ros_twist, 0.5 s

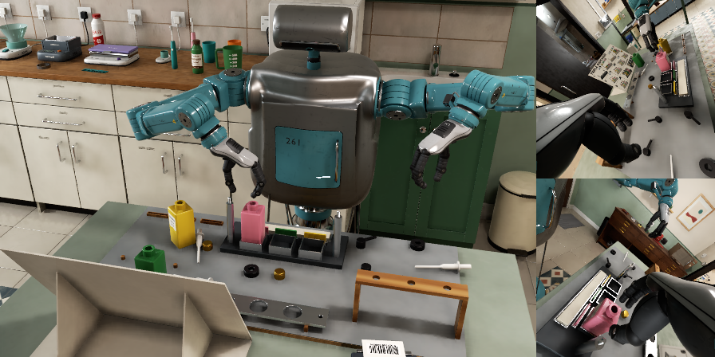R 487 -97 184, -2 2 -100, 10 100 1, 41, tips 15 19 124, 24 75 125, 6 75 125. L 465 329 254, 0 0 -100, -70 71 0, 34, tips 15 -22 124, 23 -71 125, 6 -71 125. Base. Camera 1622 247 834, -86 -21 -46, -24 97 0

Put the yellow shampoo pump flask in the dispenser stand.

right_twist: {linear: {x: 0.013, y: -0.158, z: 0.023}, angular: {x: 0.00, y: -0.03, z: 1.30}}
right_gripper: {position: 0.041}
right_thumb: {thumb_x: 0.000, thumb_y: 0.000, thumb_z: 0.000}
right_index: {index_x: 0.000, index_y: 0.000, index_z: 0.000}
right_middle: {middle_x: 0.000, middle_y: 0.000, middle_z: 0.000}
left_twist: {linear: {x: 0.000, y: 0.000, z: 0.000}, angular: {x: 0.00, y: 0.00, z: 0.00}}
left_gripper: {position: 0.033}
left_thumb: {thumb_x: 0.000, thumb_y: 0.000, thumb_z: 0.000}
left_index: {index_x: 0.000, index_y: 0.000, index_z: 0.000}
left_middle: {middle_x: 0.000, middle_y: 0.000, middle_z: 0.000}
cmd_vel: {linear: {x: 0.000, y: 0.000}, angular: {z: 0.000}}
